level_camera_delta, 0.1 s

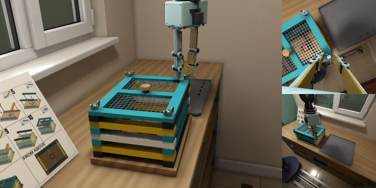R 145 289 923, 0 100 0, 80 0 60, 44. Base. Camera 492, -2 37 93, 100 5 0

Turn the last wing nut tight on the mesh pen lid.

R500500500500458500500
